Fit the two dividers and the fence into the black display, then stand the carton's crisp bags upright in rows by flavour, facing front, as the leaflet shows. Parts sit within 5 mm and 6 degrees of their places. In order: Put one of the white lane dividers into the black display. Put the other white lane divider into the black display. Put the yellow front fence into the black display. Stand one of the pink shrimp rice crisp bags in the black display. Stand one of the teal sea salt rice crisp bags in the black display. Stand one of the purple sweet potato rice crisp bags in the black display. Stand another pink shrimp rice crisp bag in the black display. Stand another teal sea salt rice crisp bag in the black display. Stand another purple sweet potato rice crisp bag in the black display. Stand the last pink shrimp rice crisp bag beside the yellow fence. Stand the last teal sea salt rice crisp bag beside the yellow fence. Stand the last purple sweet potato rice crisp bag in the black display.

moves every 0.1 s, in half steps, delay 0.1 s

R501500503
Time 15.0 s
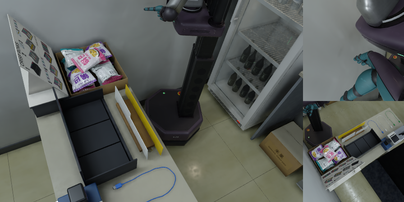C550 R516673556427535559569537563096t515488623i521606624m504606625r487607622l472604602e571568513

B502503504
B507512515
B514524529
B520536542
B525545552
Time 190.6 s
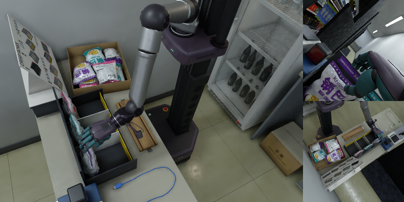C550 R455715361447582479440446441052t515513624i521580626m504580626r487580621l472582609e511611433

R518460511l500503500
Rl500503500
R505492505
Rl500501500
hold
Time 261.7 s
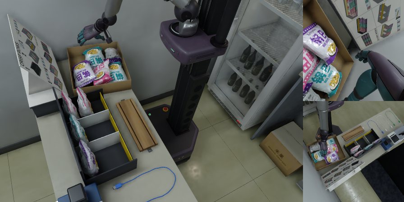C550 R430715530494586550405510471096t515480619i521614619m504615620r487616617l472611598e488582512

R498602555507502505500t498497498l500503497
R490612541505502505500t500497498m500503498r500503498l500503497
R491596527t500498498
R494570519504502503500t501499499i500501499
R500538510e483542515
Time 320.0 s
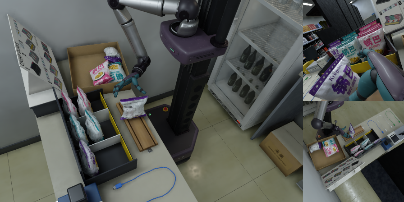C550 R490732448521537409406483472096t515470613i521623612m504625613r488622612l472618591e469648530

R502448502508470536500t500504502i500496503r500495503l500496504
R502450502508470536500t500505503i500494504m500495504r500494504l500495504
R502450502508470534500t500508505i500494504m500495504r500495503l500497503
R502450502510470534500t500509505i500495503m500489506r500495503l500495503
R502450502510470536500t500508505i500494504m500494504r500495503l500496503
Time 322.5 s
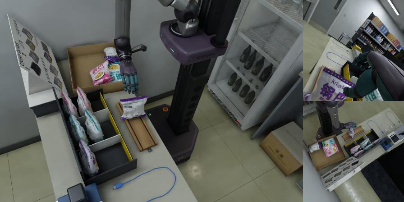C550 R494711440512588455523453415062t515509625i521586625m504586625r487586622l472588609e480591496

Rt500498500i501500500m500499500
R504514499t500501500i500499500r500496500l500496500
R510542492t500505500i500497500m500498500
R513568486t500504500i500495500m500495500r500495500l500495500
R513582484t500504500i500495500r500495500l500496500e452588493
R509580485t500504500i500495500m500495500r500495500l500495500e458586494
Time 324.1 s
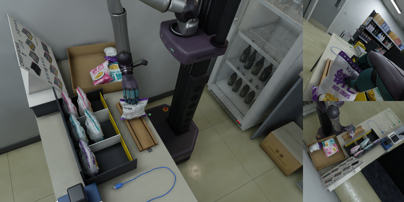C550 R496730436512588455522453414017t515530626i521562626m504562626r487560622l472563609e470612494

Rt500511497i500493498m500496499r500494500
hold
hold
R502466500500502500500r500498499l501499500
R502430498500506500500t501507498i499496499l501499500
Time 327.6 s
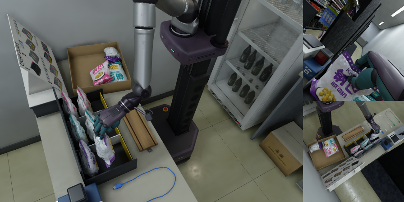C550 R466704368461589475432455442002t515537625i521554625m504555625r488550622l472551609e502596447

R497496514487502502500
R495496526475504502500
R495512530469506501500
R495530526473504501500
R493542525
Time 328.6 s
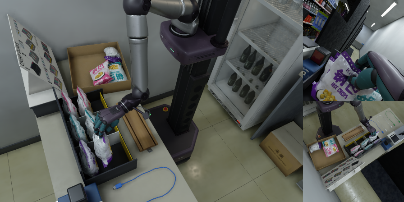C550 R464714374459583462432445453002t515537625i521554625m504555625r488550622l472551609e495607447

R519560461526500513500
R519556465524500513500r500499500l500501500
R510548477517500509500t500501499i500501500m500504501r499505501l499506501
R504540491t499490500i500512501m500513501r500512500l499516502
R500526498t499483500i499517500m500517501r500522500l500523500
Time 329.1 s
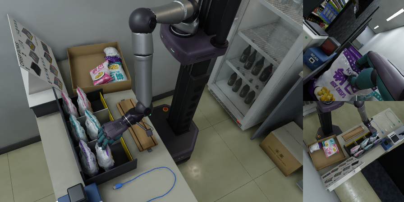C550 R466726368453585476436448444002t516537625i521555625m504555625r487550622l472551609e501618437

Rt499484500i499517499m500514500r501519500
R502502502t500487499m500509499r500512500l501510499
Rt500491500i500505500m500504500r500506499l501505499
Rt500494499i500501500
hold
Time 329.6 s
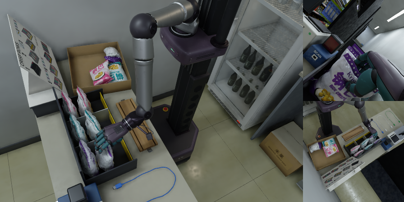C550 R466731367451585478436448443041t515519624i521575625m504574625r487573622l472575609e501622435

Rt501498500
hold
R499498504t501500501
hold
Rt500501500
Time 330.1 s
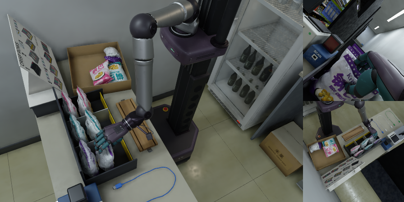C550 R466731367451585478436448443043t515516624i521574625m504574626r487575621l473577609e501622435

Rt500501500
Rt500501500
Rt500501500
Rt500501501
hold
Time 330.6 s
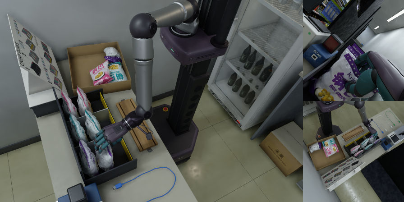C550 R466731368451585478436448443041t515519624i521574625m504574626r487575621l473577609e501622435

hold
R507476505t500499500i500501500m500501500l500501500e497482508
R511450508t500497500i500502500m500502500r500502500l500502500e497462514
R516428511t500496500
R518422511t500494500i500505500m501505500r500505500l500504500
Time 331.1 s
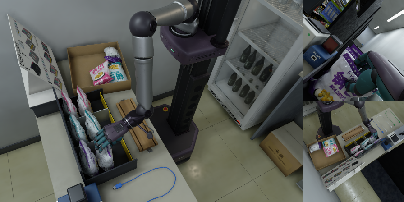C550 R467728368451585478436448443041t515519625i521575625m503575626r487576621l473578609e501619436

R526418515t500494500i500506501m501506500r500506500l500504500
R529418518i500505500l500505500
R529428518t500495500i500505500m500505500r500505500l500505500
R525446517
R516468511l500503500
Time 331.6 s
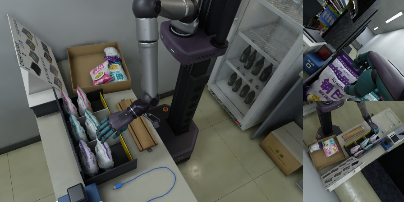C550 R472711370451584477436448443055t515512625i521582625m504582626r487583621l472584609e504604441

hold
hold
hold
hold
hold
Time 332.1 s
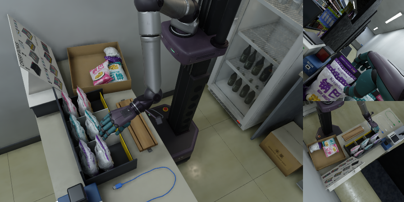C550 R474707371451585478436448443060t515509625i521584625m504584626r487585621l472587609e505600442

hold
hold
hold
hold
hold
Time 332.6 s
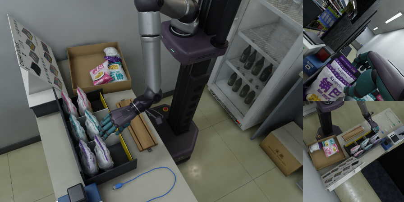C550 R474707371451585478436448443060t515509625i521584625m504584626r487585621l472587609e505600442

R493496537499504492500t500497500i500503500m500503500r500503500l500502500
R486496575499506484500t500494500i500506500m500506500r500506500
R478494610496508475500t500492500i500507500m500508500r500508500l500504499
R477494628495508471500i500505500
R475492636496510469500t500492500i500507500m500507500r500507500l500506498e456448596
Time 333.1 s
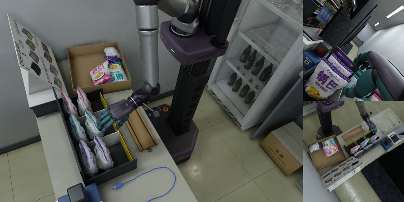C550 R472707381457588478431453445070t515504625i521589625m504589626r487590621l472590609e502595448

R475494638496510467500t500493500i500507500m500506500r500506500l500505498
R475494638496510467500t500492499i500508500m500508499r500508500l500507497
R475494640496510467500t500494500i500506500m500507500r500507500l500506497
R475494640498510467500t500493499i500507499m500508500r500508500l500506497
R474494640498510467500
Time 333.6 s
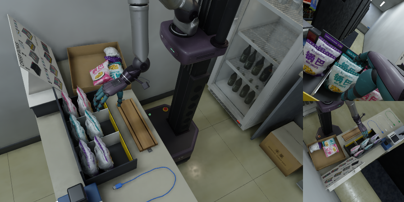C550 R467706410478595477418469452092t515494624i521601626m504600625r487601621l472598605e494585470

R475496638496510467500t500492497i500507497m500508498r500508498l500508495
R474496640496510467500t500496498i500504498m500505498r500504499l500506497e490474643
R473498639496510467500t500491495i500509495m500509495r500508496l500509494e497482650
R473500639496510467500t500495497i500510495m500504497r500504498l500504497e502492655
R469508637496510469500t500492495i500512493m500508495r500508495l500507494e504508655
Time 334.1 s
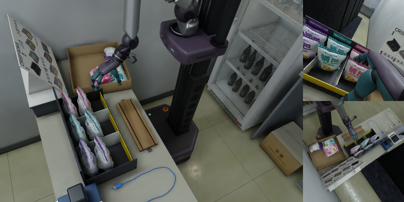C550 R463706439500597475409489459096t515484621i521606624m504610623r487610620l472608600e491578499

R465518634498510469500t500494496i500511493m500507495r500508495l499507494e504526657
R458532631497510471500t500493496i500510494m500507496e500546655
R455542626497508473500t500495497i500508493m500505496r500505496l499504496e501562649
R449552621497508473500t500496498i500505495m500503498l500503498
R448560617496508475500i501504495m500502498r500503498
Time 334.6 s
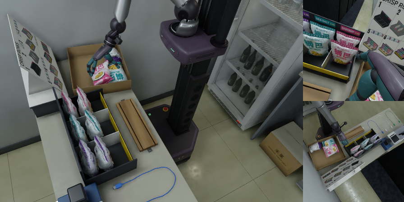C550 R456710467520594472407509465096t515474615i521618618m504620617r487621613l471617592e492584532

R447566612496508477500t500497498m500502498r501503498l500502499
R448568608496508477500t500496497i500504496m500503497r501504497l499502498
R448568606498508477500i500503498m500503498
R451564601498506479500t500498498i500503498m500503498r500502498l499502497
R460554584499506484500t500499499
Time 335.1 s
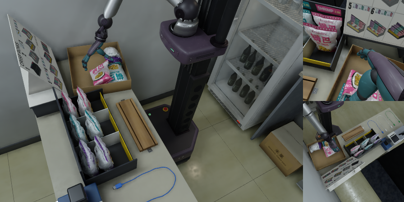C550 R444724492535588468408526470096t515469612i521624612m504624613r488625609l471619590e492603555

R470540562498504487500
R483522536
hold
hold
hold
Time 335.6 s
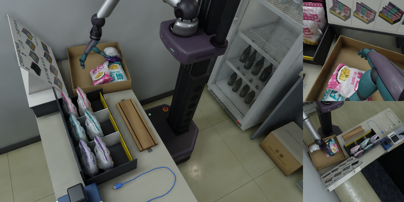C550 R438732504542584466410534472096t515468611i521625611m504626612r488626608l471619590e492614561

hold
hold
R505498497
R505498495
hold
hold
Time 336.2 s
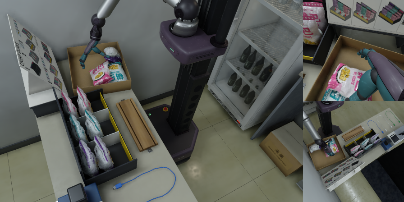C550 R438732504542584466410534472096t515468611i521625611m504626612r488626608l471619590e491614561

hold
R504522503499502494500
R503546505498504489500
R505564507497506485500
R504568509499506486500
R509564508498504489500
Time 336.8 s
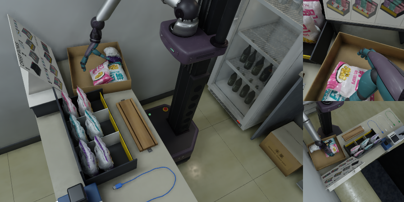C550 R439738504546581464411538473096t515468611i521625611m504626612r488626608l471619590e489620561

R513558506499502494500
R517552505
R520550504
R518546503
R516538503
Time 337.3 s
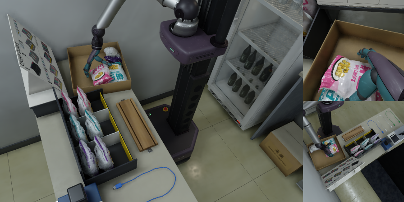C550 R441751506550578462413543475096t515468611i521625611m504626612r488626608l471619590e487630561

R512524502
hold
hold
Rt500503503i500493505m500494505r498495505l501493506
R504502499t500510507i500487509m500488509r498489509l501488510
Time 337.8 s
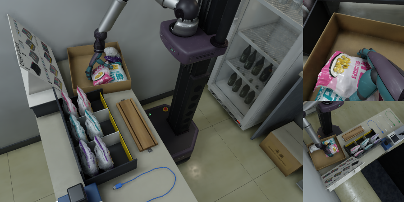C550 R443756506549579463413542475096t515468611i521625611m504626612r489626608l471620590e487634562

Rt500512508i500487509m500488509r498488509l501488510
Ri500488508m500488508r498486509l500489508
Rt500506503i500488506m500488506r498484509l500488507
Ri500486505m500487504r497485507l500490505
Rt500505503i500486503m500487502r497484505
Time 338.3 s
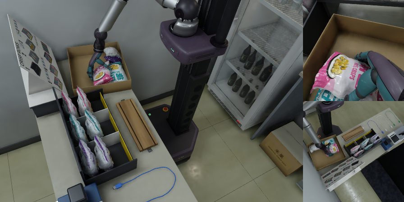C550 R442756507547580463412540475096t515480619i521609623m504610624r490617616l472602603e487634562

Rt500508504m500488500r497485503
Rt500512505i500495500m500488500l500496502
Rt500515503i500496500m500495500r498488501
Rt500513502i500496500m500495500r499493501
Rt499510501i500495500r499494501
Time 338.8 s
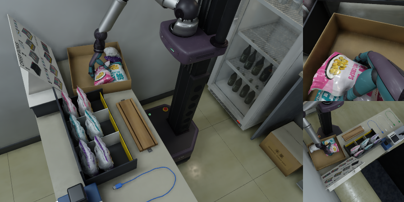C550 R443756506548579463413541475090t516490624i521595625m504594625r489599621l472595607e487634562

Rt499503501i500498500m500498500r500492500l500496502
Rt499508501i500495500m500496500r500491500l500494502
Rt500512502i500493501m500495500
R502498498
R500496498t500510501r500497500l500498500
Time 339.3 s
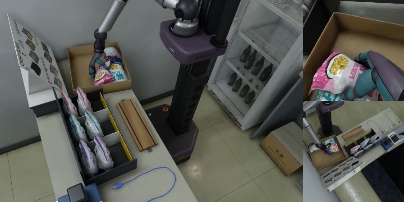C550 R443757506549579463413542475077t515498625i521591625m504590625r488588621l472589609e487635562

R500494498i500496500m500498500
R500494498l500498500
R500494498t499506500m500498500r500497500
Rt499507500i500496500m500498500l500498500
R502496500m500498500r500496500l500498500
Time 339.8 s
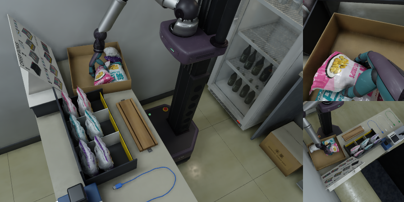C550 R443756506549579463413543475069t516504625i521587626m504587625r488587622l472588609e487634561

R502496500t500507500i500496500m500497500l500497500
Rt500505500r500496500
Rt500502500i500497500l500497500
Rr500496500l500497500
Rt499500500i500498500
Ri500499500
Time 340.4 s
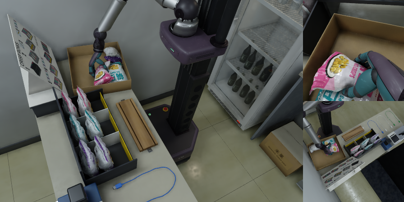C550 R443755506549579463413543475066t516504625i521586626m504585626r488583622l472584609e487634562

Rt499501500
Rt499501500
Ri500499500
R502498498
R494480497
R483456493e501470496
R476430489t499502500i500499500e501448492
